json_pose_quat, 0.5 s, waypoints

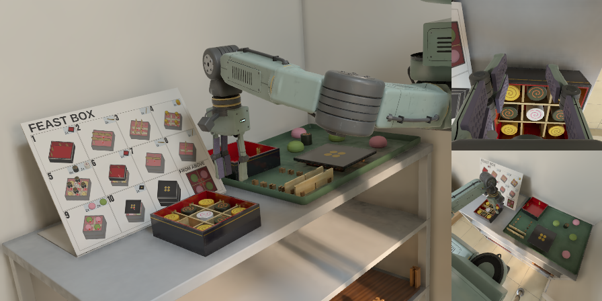R 576 293 97, 0 1 -100, -100 -8 0, 46. Base. Camera -222 1027 458, 71 -64 -28, -69 -72 -10
{"arm": {"position": [0.576, 0.293, 0.097], "rotation": [0.003, -0.735, 0.678, 0.001], "gripper": 0.046}, "base": [0.000, 0.000, 0.000]}

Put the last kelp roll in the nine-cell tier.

{"arm": {"position": [0.646, 0.097, 0.102], "rotation": [0.002, -0.735, 0.678, -0.001]}}
